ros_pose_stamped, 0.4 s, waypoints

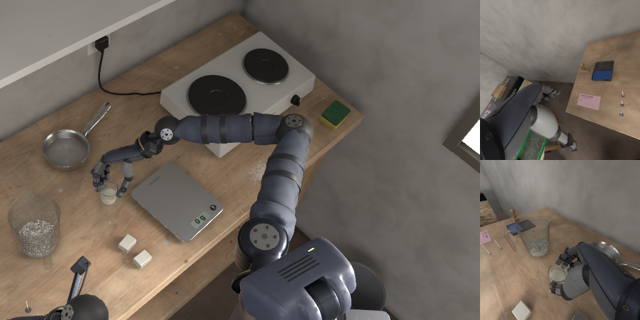R 405 -483 121, 15 55 -82, 97 -26 0, 38, tips 15 21 124, 21 73 125, 4 73 125, -12 66 122, -27 69 110. L 509 -10 318, 0 0 -100, -100 0 0, 96, tips 15 12 123, 21 -106 124, 4 -106 125, -13 -107 122, -28 -104 102. Camera 355 361 1468, -17 -58 -80, -98 2 20
right_pose: {position: {x: 0.4048, y: -0.4828, z: 0.1209}, orientation: {x: -0.757, y: -0.580, z: -0.237, w: 0.183}}
right_gripper: {position: 0.0376}
right_thumb: {thumb_x: 0.0151, thumb_y: 0.0206, thumb_z: 0.1242}
right_index: {index_x: 0.0211, index_y: 0.0733, index_z: 0.1254}
right_middle: {middle_x: 0.0035, middle_y: 0.0732, middle_z: 0.1255}
right_ring: {ring_x: -0.0122, ring_y: 0.0660, ring_z: 0.1216}
right_little: {little_x: -0.0274, little_y: 0.0687, little_z: 0.1096}
left_pose: {position: {x: 0.5090, y: -0.0100, z: 0.3182}, orientation: {x: 0.708, y: -0.707, z: 0.000, w: 0.000}}
left_gripper: {position: 0.0960}
left_thumb: {thumb_x: 0.0150, thumb_y: 0.0120, thumb_z: 0.1231}
left_index: {index_x: 0.0211, index_y: -0.1056, index_z: 0.1242}
left_middle: {middle_x: 0.0040, middle_y: -0.1062, middle_z: 0.1253}
left_ring: {ring_x: -0.0126, ring_y: -0.1069, ring_z: 0.1215}
left_little: {little_x: -0.0281, little_y: -0.1044, little_z: 0.1022}

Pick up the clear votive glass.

right_pose: {position: {x: 0.4098, y: -0.4913, z: 0.1246}, orientation: {x: -0.757, y: -0.580, z: -0.237, w: 0.183}}
right_gripper: {position: 0.0227}
right_thumb: {thumb_x: 0.0171, thumb_y: 0.0399, thumb_z: 0.1201}
right_index: {index_x: 0.0207, index_y: 0.0620, index_z: 0.1233}
right_middle: {middle_x: 0.0047, middle_y: 0.0653, middle_z: 0.1235}
right_ring: {ring_x: -0.0122, ring_y: 0.0659, ring_z: 0.1217}
right_little: {little_x: -0.0273, little_y: 0.0685, little_z: 0.1095}
left_pose: {position: {x: 0.5091, y: -0.0101, z: 0.3182}, orientation: {x: 0.708, y: -0.707, z: 0.000, w: 0.000}}
